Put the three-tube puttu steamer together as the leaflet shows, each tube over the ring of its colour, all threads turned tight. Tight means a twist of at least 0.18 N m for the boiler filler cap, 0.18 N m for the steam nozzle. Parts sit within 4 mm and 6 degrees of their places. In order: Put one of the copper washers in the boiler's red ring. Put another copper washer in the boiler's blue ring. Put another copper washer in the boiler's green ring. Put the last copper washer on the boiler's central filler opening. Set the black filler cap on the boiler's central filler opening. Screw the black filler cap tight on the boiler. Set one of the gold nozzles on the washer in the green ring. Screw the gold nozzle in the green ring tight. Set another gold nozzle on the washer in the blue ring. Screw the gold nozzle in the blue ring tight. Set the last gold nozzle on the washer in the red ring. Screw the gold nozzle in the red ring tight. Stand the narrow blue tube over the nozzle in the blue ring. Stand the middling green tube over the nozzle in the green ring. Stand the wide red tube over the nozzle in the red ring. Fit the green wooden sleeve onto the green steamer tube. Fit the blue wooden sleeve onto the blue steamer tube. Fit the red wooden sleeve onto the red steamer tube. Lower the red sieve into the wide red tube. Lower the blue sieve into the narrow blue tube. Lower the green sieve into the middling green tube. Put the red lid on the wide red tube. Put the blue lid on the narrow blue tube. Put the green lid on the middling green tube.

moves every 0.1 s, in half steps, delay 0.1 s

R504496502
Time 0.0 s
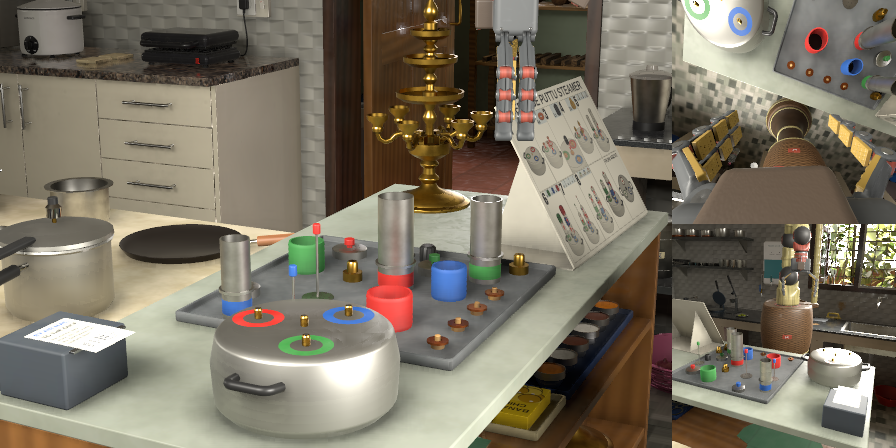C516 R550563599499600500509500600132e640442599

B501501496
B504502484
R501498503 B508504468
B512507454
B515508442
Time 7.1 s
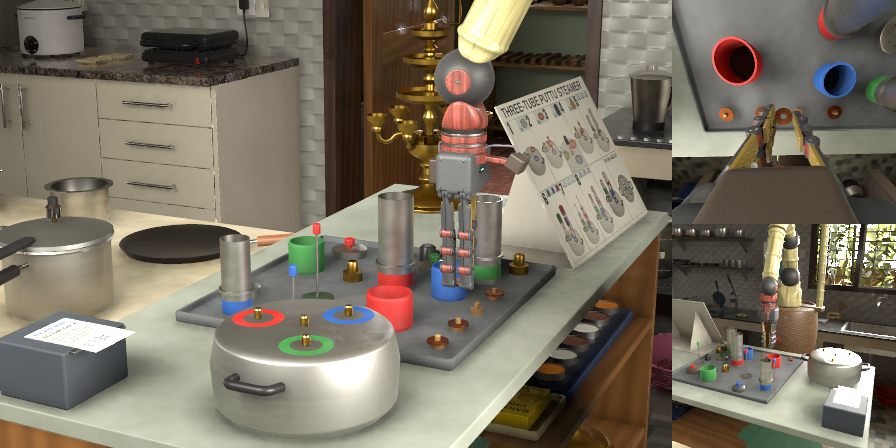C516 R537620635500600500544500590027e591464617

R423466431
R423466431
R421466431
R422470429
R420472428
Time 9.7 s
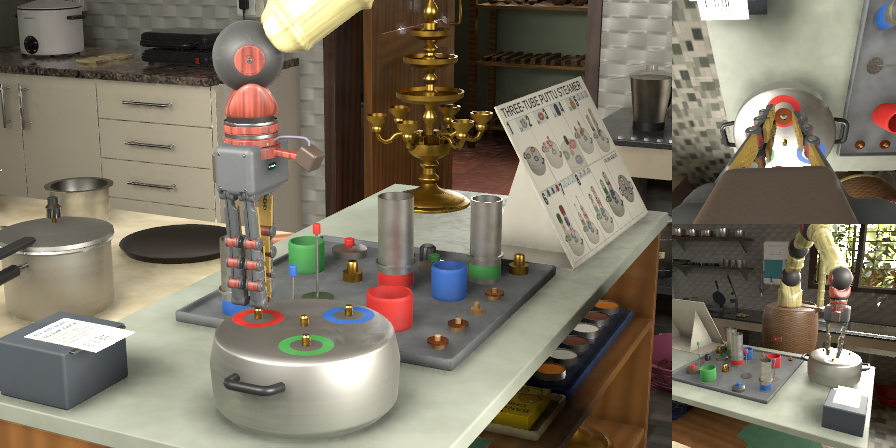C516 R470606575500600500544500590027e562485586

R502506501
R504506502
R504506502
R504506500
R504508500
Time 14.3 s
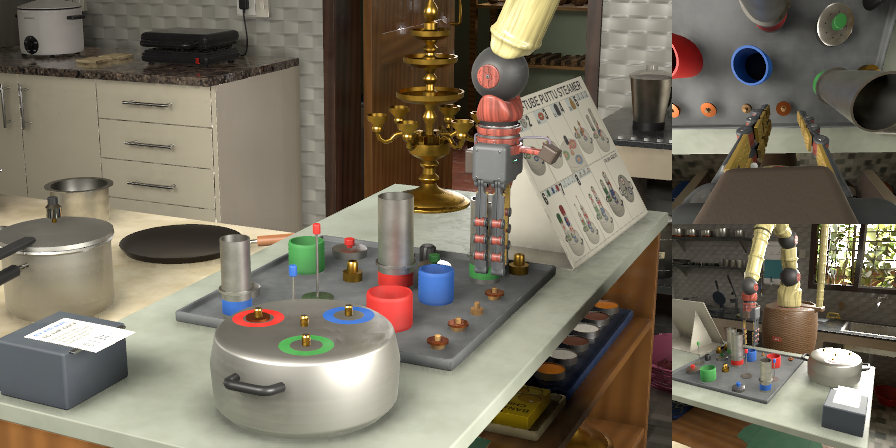C516 R555623659500600500544500590044e600464631

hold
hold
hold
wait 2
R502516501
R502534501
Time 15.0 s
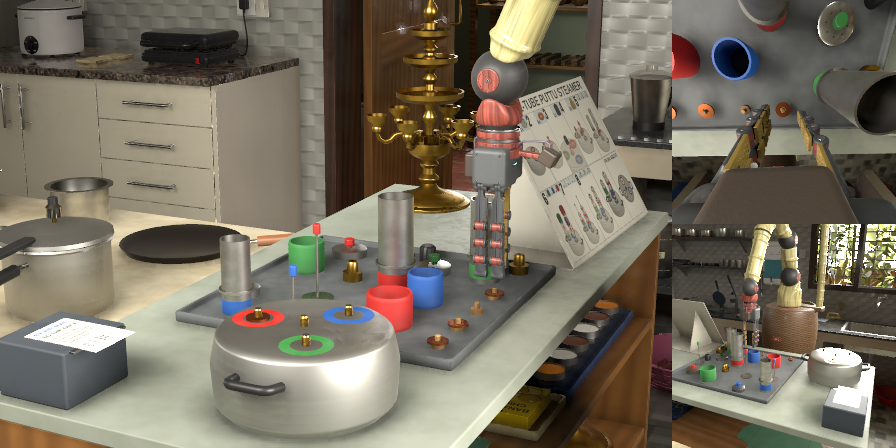C516 R554624659500600500544500590044e599465631

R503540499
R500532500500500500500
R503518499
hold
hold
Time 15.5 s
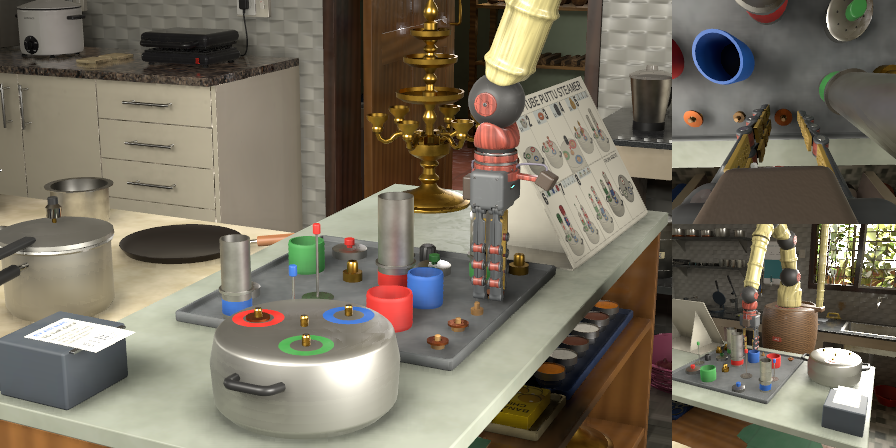C516 R554633659500600500544500590044e594471634

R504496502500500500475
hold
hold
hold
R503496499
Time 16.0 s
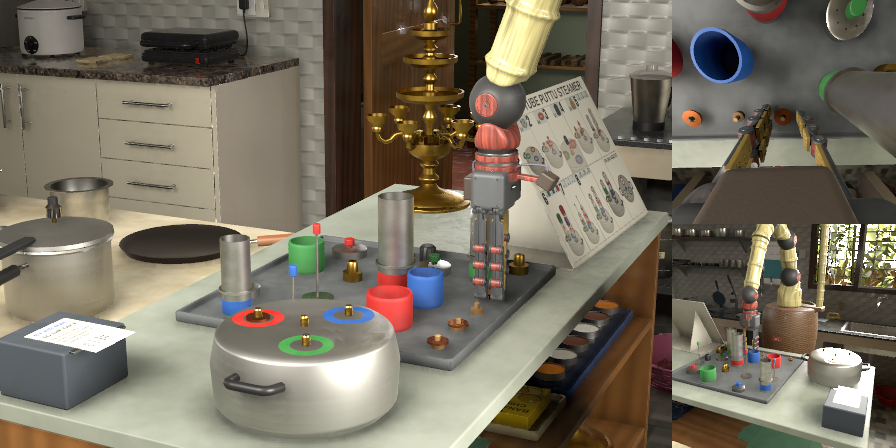C516 R554633660500600500544500590037e594471634

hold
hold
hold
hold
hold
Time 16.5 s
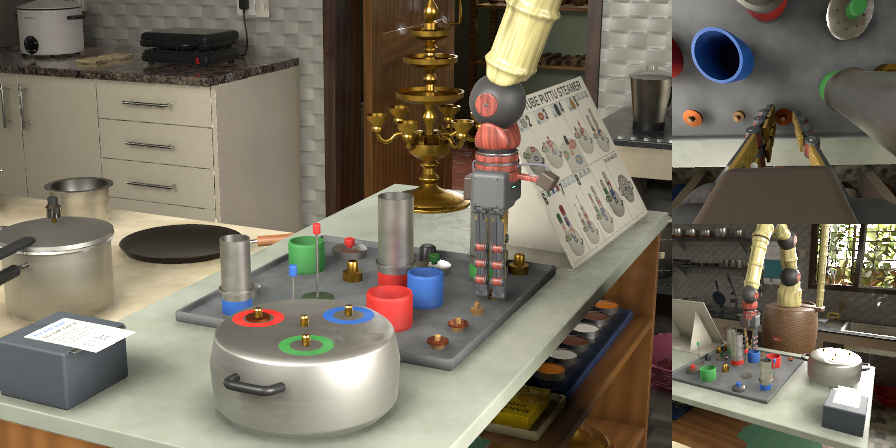C516 R554633659500600500544500590027e594471634

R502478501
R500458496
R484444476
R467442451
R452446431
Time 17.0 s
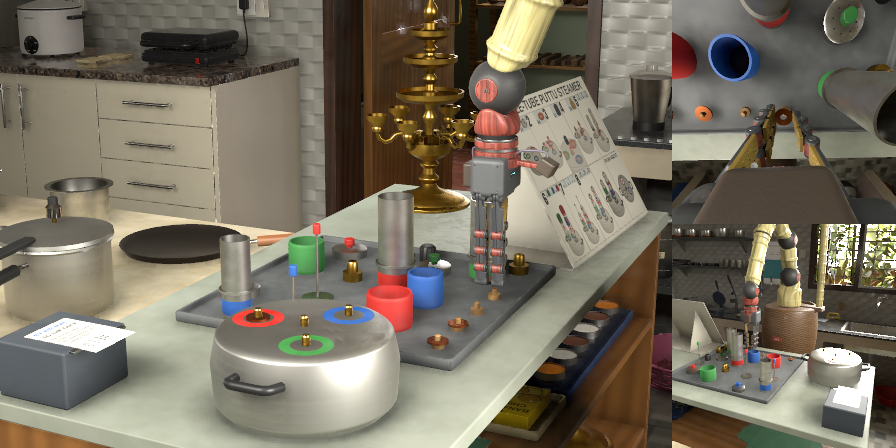C516 R553626657500600500544500590027e597466631

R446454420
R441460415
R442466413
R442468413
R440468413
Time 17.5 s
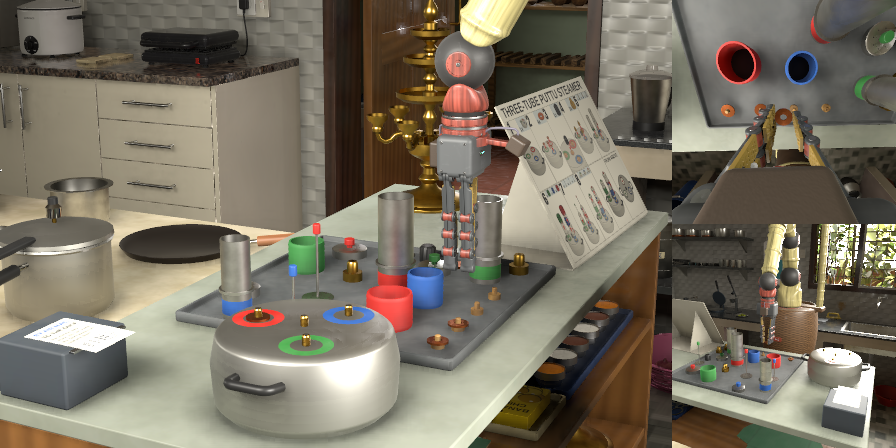C516 R538615636501600501544499590027e596461616

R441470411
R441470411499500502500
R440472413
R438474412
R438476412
